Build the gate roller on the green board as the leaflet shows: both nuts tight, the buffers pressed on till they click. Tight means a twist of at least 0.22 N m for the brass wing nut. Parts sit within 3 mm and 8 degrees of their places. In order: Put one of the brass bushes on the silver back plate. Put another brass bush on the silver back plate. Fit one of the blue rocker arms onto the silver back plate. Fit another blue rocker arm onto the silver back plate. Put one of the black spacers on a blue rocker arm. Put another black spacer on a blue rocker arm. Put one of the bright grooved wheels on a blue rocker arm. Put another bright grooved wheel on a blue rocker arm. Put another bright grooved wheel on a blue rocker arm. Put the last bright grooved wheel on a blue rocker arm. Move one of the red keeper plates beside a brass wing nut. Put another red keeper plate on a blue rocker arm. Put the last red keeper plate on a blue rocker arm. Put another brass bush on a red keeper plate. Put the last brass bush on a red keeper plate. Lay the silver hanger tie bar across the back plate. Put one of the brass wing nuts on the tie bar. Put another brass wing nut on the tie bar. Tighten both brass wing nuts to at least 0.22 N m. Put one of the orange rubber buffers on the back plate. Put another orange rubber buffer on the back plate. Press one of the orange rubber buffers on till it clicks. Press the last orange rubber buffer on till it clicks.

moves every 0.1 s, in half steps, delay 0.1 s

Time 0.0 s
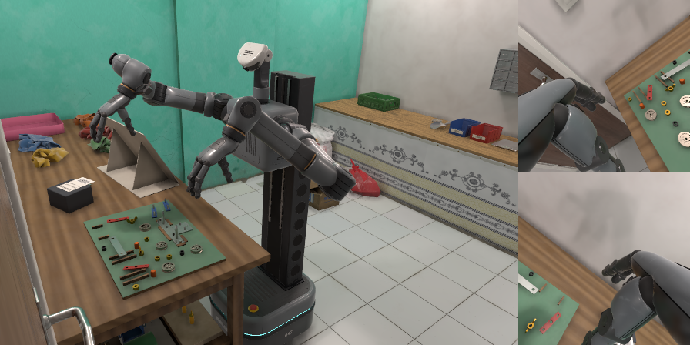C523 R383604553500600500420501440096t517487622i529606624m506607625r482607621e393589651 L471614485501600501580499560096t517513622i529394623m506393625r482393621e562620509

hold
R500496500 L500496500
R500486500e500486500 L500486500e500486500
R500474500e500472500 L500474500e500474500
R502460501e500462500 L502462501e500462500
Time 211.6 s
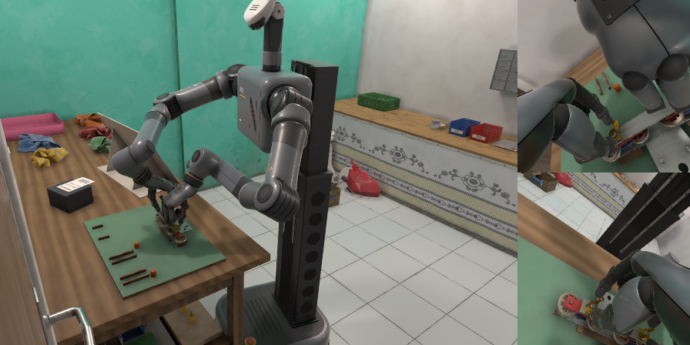C523 R423664540500600501591499542007t517530623i525563625m506544574r487540566e416592608 L438665517501600500581499559008t517471624i525437625m506456574r487459567e515613463

R497506501500564500500t501511497i499489496m500500497r500500497e497506551 L498504499500554500500t500488497i499511497m500500497r500500497e520446463
R498500499500562500500t502511498i499490497 L498500499500556500500t501486496i499511496
R498500499497562501500t502510498i499491497m500500497r500500497 L496500498502556501500t501488497m500500497r500500497
R497500501497564501500t502503499i500497499m500500497r500500497 L499500497502556501500m500500497r500500497
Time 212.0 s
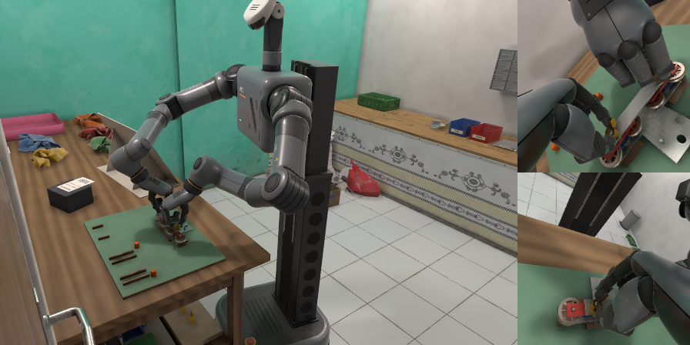C523 R422666540500600502600500496001t515534622i525559624m506544572r487540564e415594617 L438667517501600499597499522002t517468623i525442624m506456572r487459564e519603456

R497500501498562499500t502503499m500500497r500500497 L499500497500556500500t501490497i499507497m500500497r500500497
R497500501500560500500m500500497r500501498e506500557 L496500498500556500500t501491498m500500497r500500497
R497500501500560500500i500496499 L496500498503556499500t500492498i499507498m500500497r500500497
R497500501498562499500t503504500 L496500498501556498500m500500497e486444483
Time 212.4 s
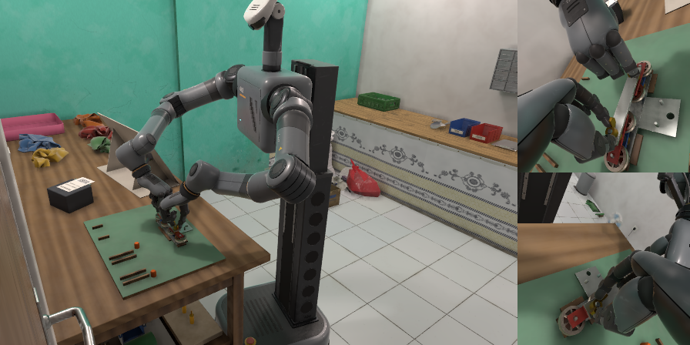C523 R422666540500600501588501452001t515534622i525559624m506544568r487541560e416595630 L438667517501600500598499482003t518468623i525441624m506456568r487459560e522593451

R497500501498562499500 L496500498500556500500m500500497r500499498
R499500502500560500500 L496500500500558500500t500494498i500506498r500499498
R499500502500560500500t503504499 L496500500500558500500t499495499i500504499m500499498
R499500502500560500500r500500499 L497500501502558501500t499497499i500503499m500499500r500499500
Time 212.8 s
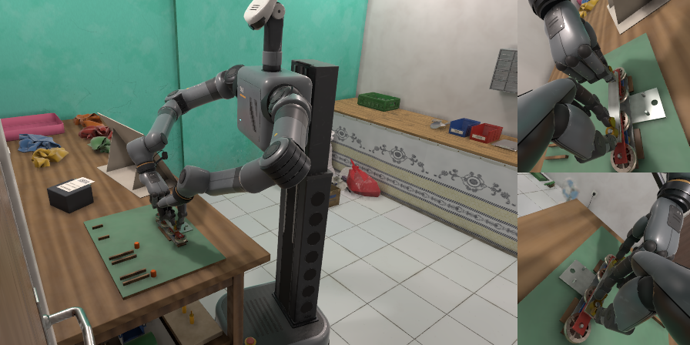C523 R421666541500600501558501419001t514534623i525559624m506544567r487541560e419595641 L437666517501600500583499444003t518468623i525440624m506456565r487458557e517582448

R499500502497558501500t504503500i500497500 L497500501503556499500t498497499i500502499m500500501r500500501
R499500502497552501500t504501500i500499500e516510524 L497500501501552498500t497497499m500500503r500500502e421416516
R497500501500548500500t504500500m500500501r500500501e508502517 L497500501498548499500t496496499i500504499e426426520
R497500501500546500500i500500499m500500502r500500502e528534521 L498500499498546499500t496492498i499508498m500500501e448460519
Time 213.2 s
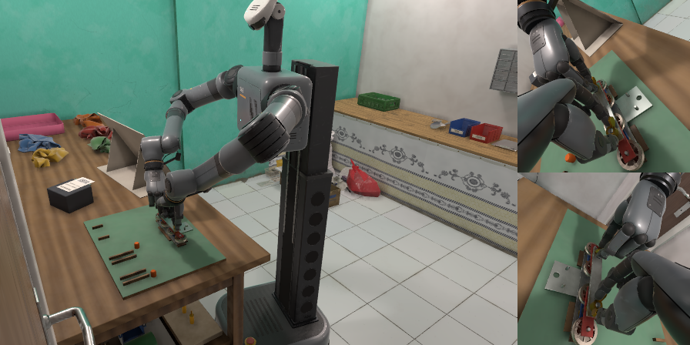C523 R421666541500600501522501402001t512534623i525559624m506544567r487541559e422597649 L437666517500600501555500417005t520469623i525439624m506456566r487458558e505567449

R497500501500546500500t505500500m500500503r500499503 L497500501498546499500t496488496i499512496m500500499r500500499e474502509
R499500502500542500500t505499501i500501501m500500503r500499503 L500500504500544500500t495489497i499512496m500500498
R497500501499532502500t505499501i500499501 L499500502500534500500t495491498i499510497m500500498r500499498
R497500501499524502500t506502500i500497499 L499500502501526498500t495493498i500508497
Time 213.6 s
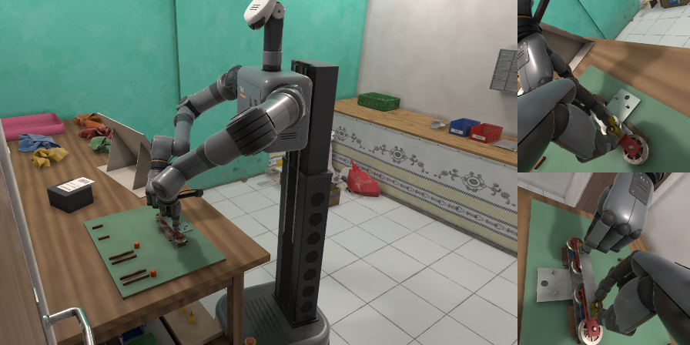C523 R421666541501600501492501400002t511533623i525560625m506544571r487540563e428604653 L436666517500600500528500404004t520468623i525439625m506456565r487458558e498564451

R497502501500520500500t506502500i500498499m500500499r500501499 L499500502501524498500t494494498i499507498m500499499
R497502501500520500500t506501500i500500499 L499500502500524500500t494497498i500505498
R496500500501522503500t506500500 L501500503500522500500t495497499i500504499m500500501r500501501
R497500503501522503500t507500501m500500501r500500501 L501500503500522500500t494496499i500505499m500501502r500501502
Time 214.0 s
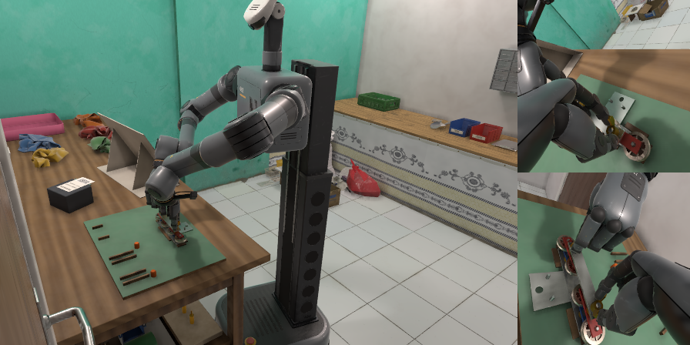C523 R422666541501600500478500403002t510533622i525559624m506544570r487541562e432608654 L436666517500600500513500401006t520469623i525438625m506455564r486457557e496567452

R495500502500520500500i500500501r500499501 L501500503500522500500t493493498i499508498
R495500502500520500500t506502500i500497500 L501500503499522497500t493490497i499511497
R495500502500522500500t506501500i500498500m500500499r500500499 L501500503499522497500t492492497i499509497m500500499r500499499
R495500502501522503500t506500500i500499499 L502500501500524500500t493494498i500507498m500499498r500499498
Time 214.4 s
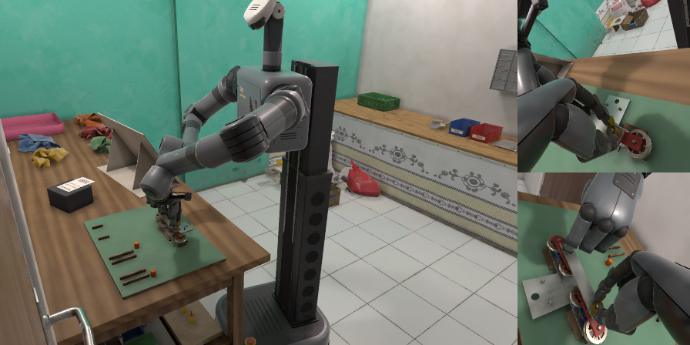C523 R422666541501600500465500406001t511534622i525559624m506544571r487541563e435612654 L436666518500600500499500400005t521469624i525438625m506456566r487458559e494569453

R494500504501522503500i500501500 L502502501500524500500t494496498i500505498r500500499e483504508
R494500504502522501500t507499501 L502500501500524500500i500504499m500500501r500501501
R500500500500498500500m500500501r500500501 L500500500500498500500t494496499
Lm500501502r500501502
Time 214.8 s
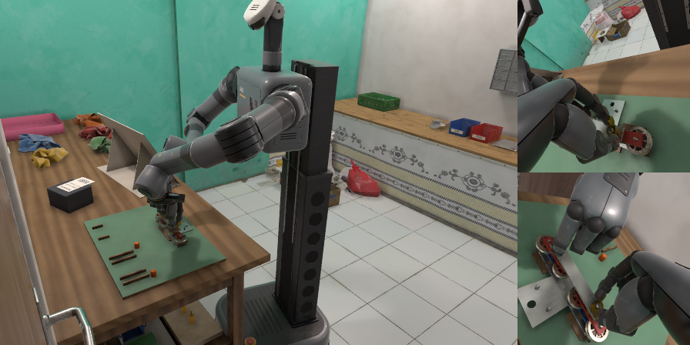C523 R422666541501600500453501412001t510534622i525559624m506544570r487541562e438616653 L436666518500600501485501401006t522469623i525438625m506455565r487458558e491570454

Lm500500502
hold
hold
Rm500500501r500500501 L499500502500514500500
Ri500501500 L499500502500526500500
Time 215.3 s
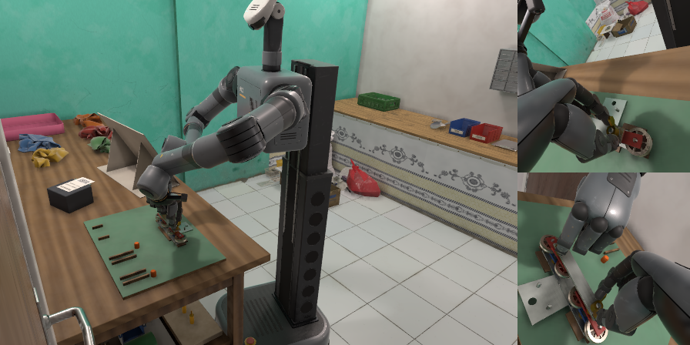C523 R422666541501600500458500409002t511533623i525559624m506544571r487541563e437615653 L436666518500600501491501400006t521469624i525438625m506455567r487459560e493570454

L499500502500530500500
Rt506499501m500500501 L502500501500528500500
Rr500499501 L502500501500520500500t494495498i500506498
hold
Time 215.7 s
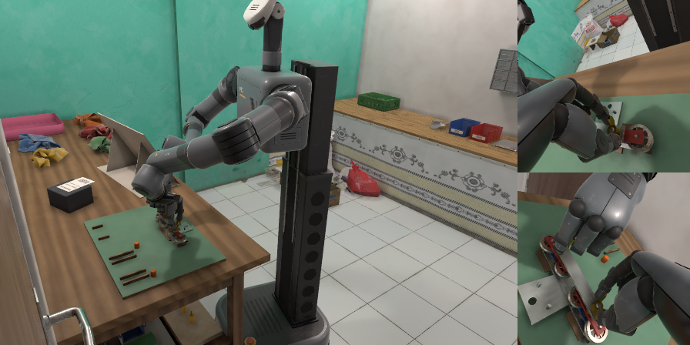C523 R422666541501600500458500409002t510533623i525559624m506544572r487541564e437615653 L436666518500600501473501404007t524470624i525437625m506455567r487459560e489572455

hold
Lt493490498i499509497
Rm500500501 L503500499t494486496i499513495m500500499r500499499
R497502501500510500500 Lm500500498r500499498
R495502502500516500500 Li499513496m500500497
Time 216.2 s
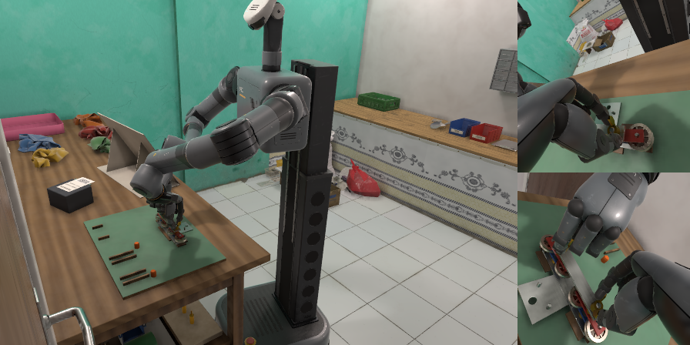C523 R422666541501600500458500409002t510532623i525560624m506544573r487540565e437615653 L436666518500600501470501405006t525470624i525438625m506455567r487458559e489572456

R495502502500520500500 Lr500499498
R494502504501518503500t508500501
R494502504501514503500
hold
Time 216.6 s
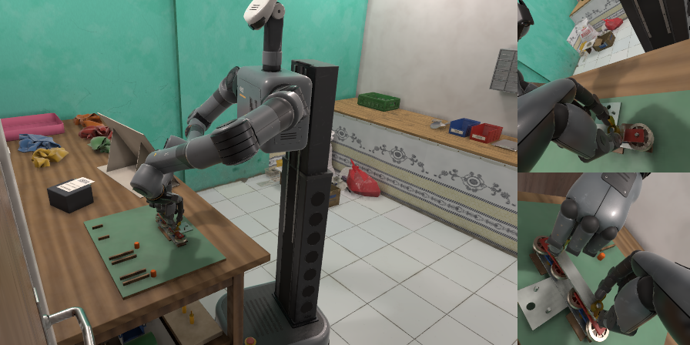C523 R422666541501600500450501414003t509532623i525559624m506544574r487540565e439617652 L436666518499600501470501405006t525469623i525438625m506455564r486457557e489572456

Lt493489497i499511496m500500499
hold
R500500500500500500500 L500500500500500500500t493490497
Li499510497
hold
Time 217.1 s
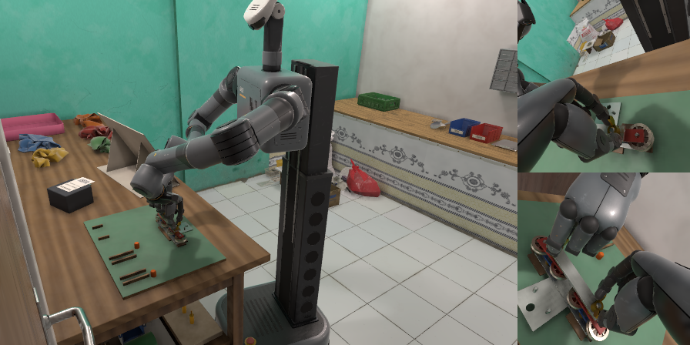C523 R422666541501600500449501414003t509532623i525560624m506544574r487540565e439617652 L436666518499600501471501404006t525469624i525438625m506455563r486457557e489572456

hold
R497502501499492502500t507500501 L503500499499488497500t496490498
R493502501499478502500t507499501i500502501r500500501 L503500497499472497500t496493498i500508497m500500502r500501501
R493502501502472501500t506497501i500504501m500500501 L503500497500466500500t495499499i500502499m500500506r500502505
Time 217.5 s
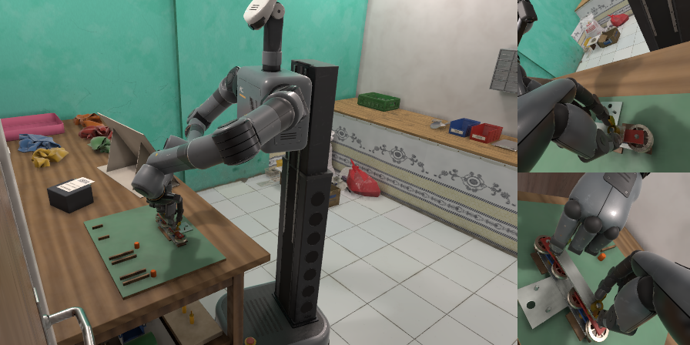C523 R422666541501600500454500411003t510532623i525560624m506544574r487540565e438617653 L436666518500600500478501402006t524469624i525438625m506455563r486457557e490572455

R495500502502472501500t506495500i500506500r500500502 L503498499500468500500t494504500i500496500m500499508r500502506
R496494500500480500500t506495500i501506500m500500501 L501492498500476500500t494505500i500495500m500501509r500501505
R496484498500488500500t505495500i500506501 L499484497500486500500i500495500m500500505r500501506
R495468491499492502500t504497500i500504501 L498470490501490503500t497503500m500501503e517474492
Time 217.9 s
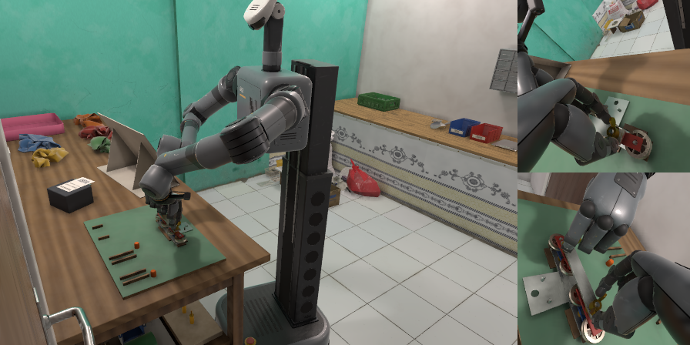C523 R421665541501600501471501404011t515527623i525565624m506544575r487540567e434611654 L436665518500600500499500400011t518473623i525435625m506456573r487459563e494570453

R492460479498494506500t503499500 L497460477500488504500t499501500i500499500
R487472459494486513500t501500500 L494474447499472513500i500501500
R482492442491478520500t499501500i500499500 L490498422499454522500t501499500
R477506431490474524500 L488514408500444526500
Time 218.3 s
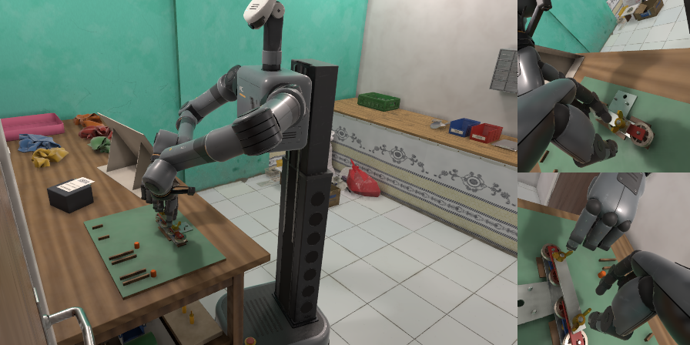C523 R418659535494600497480496402014t518525623i525568625m506544575r487540567e431609651 L435660510493600499515500401013t516474623i525433625m506456575r487460567e501564450

R477514433490474524500 L488520407499442528500
R480516446491478520500 L489520425499450523500
R483512458493482517500 L492516444498462519500
R486512463494484515500 L492514453499466517500
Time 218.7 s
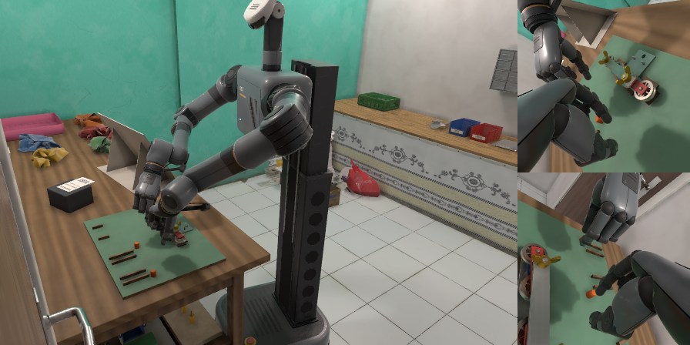C523 R414662521480597489498488401012t517526623i525567625m506544575r487540567e428610641 L432663492478597492551505414012t517473623i525434625m506456575r487460567e517561447

R487510464494484513500 L495514452499468517500
R489512465494484513500 L497514451500468515500
R487512466494486513500 L496514450500468515500
R488514468494486513500 L492514453499470517500e563576516
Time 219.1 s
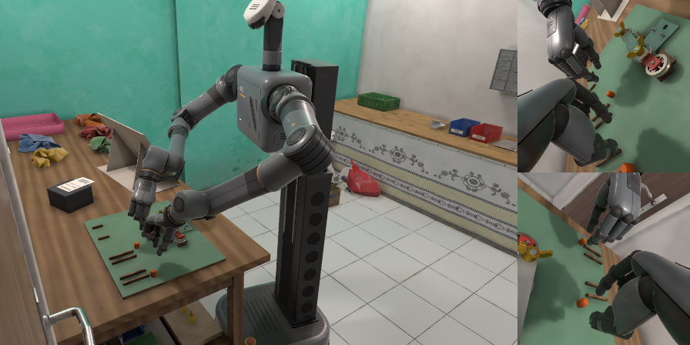C523 R410664513472594482511485402012t517526623i525567625m506544575r487540567e426611634 L431666482471594486569511428012t517473623i525434625m506456575r487460567e530573447

R489522471494486513500 L491518455497470516500
R490534474495488511500 L492524457498472514500
R493528482497492507500 L497522466500478511500
L499510482
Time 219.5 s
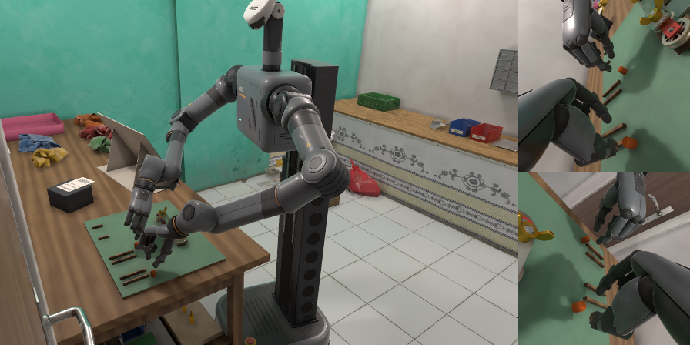C523 R408670507467591476522483404012t517526623i525567625m506544575r487540567e426612629 L430670473465591478581518443012t517473623i525434625m506456575r487460567e542589452

R500500500
L499500502
hold
R500500500
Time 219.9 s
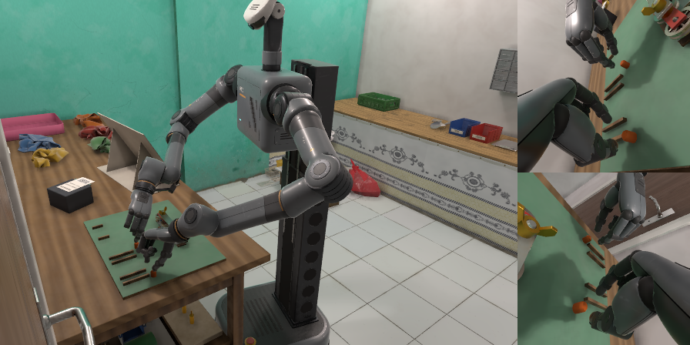C523 R408670506466591475523482404012t517526623i525567625m506544575r487540567e426612628 L430671472464591477582519445012t517473623i525434625m506456575r487460567e544593453

R500502500 L500502500
R501510498 L504510502498498499500
R503518499 L506518502
R502524501 L504524502
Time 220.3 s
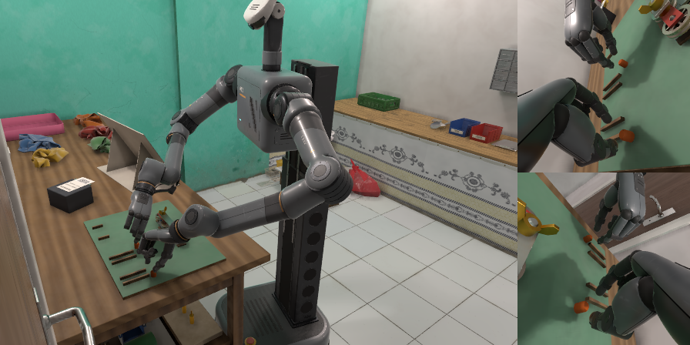C523 R408672506466591475523482404012t517526623i525567625m506544575r487540567e427613627 L430672472465591476582518446012t517473623i525434625m506456575r487460567e544594454

R502524501 L500524500
R500520500 L500522500
R500514500 L500514500
R500508500 L500508500
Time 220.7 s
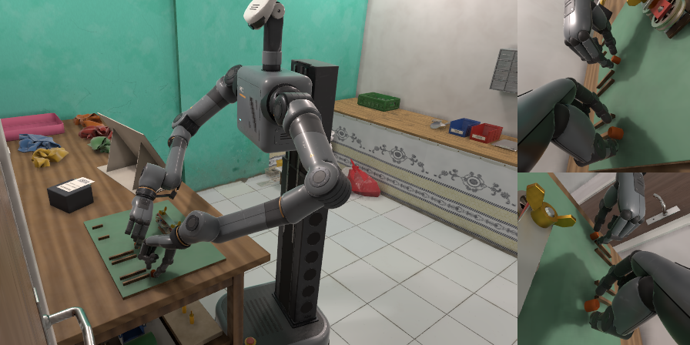C523 R408676506466591475523482404012t517526623i525567625m506544575r487540567e428615627 L430677472465590476582518446012t517473623i525434625m506456575r487460567e544598456

hold
hold
Rt500503500i500495499 Lt500497500i500503500
R499500502t500504500i500494499 Lt500496500i500504500
Ri500495500 Lt500496500
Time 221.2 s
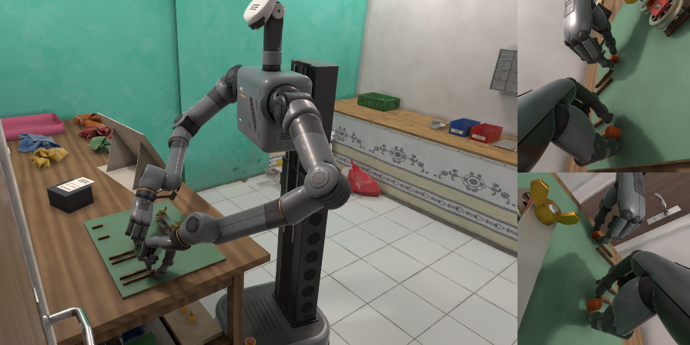C523 R408677506466591475523482404011t517527623i525565625m506544575r487540567e429615626 L430678472465590476582518446011t517473623i525435625m506456575r487460567e544599456

Rt500503500i500496500 Lt500496500i500504500
Rt500503500i500496500 Lt500496500i500504500
Rt500504500i500495500 Lt500496500i500504500
Rt500501499i500498499 Lt500499499i500501499
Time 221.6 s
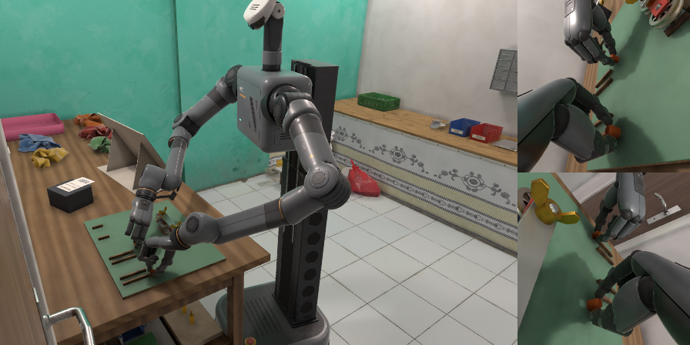C523 R408677506466591475523482404005t517531623i525560625m506544575r487540567e429615627 L430677472465590476582518446004t517468624i525439625m506456575r487460567e544599456

Rt501505499i500494498m500500498r500500498 Lt501495498i500505498m500500499r500500498
Rt501509497i499491496m500500497r500500497 Lt501491497i499509497m500500497r500500497
Rm500500497r500500497 Lr500500497
Rt501510497i499491497m500500497r500500497 Lt501491498m500500497r500500497
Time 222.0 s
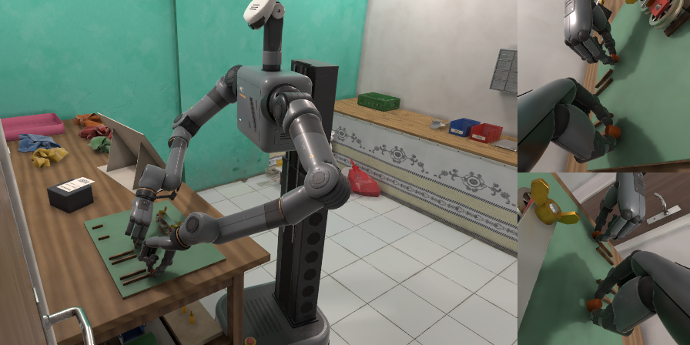C523 R408677506466591475523482404003t517531623i525558624m506544573r487540565e429615627 L430677472465590476582518446002t517467623i525440624m506456573r487460565e544599456

Rt502510498m500500497r500500497 Lt502491498i499508497m500500497r500500497
Rm500500497r500500497 Li499509497m500500497r500500497
Rt503509498m500500497r500500497 Lm500500497r500500497
hold
